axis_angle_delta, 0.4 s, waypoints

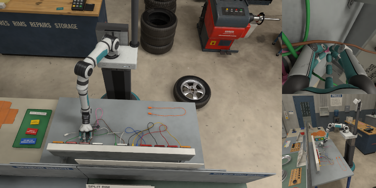R 698 -165 877, 81 3 -59, 49 -58 65, 16, tips 0 -20 146, 13 -4 146, 8 11 146, -8 11 146, -18 -4 146. Base. Camera 1194 247 2393, -55 1 -84, -4 100 4

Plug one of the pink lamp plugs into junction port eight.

position: -0.2 0.0 0.6; gripper: 0.0; thumb: 0.0 0.7 -0.2; index: -0.8 0.2 -0.4; middle: -0.4 -0.6 -0.4; ring: 0.4 -0.5 -0.4; little: 1.2 0.2 -0.4
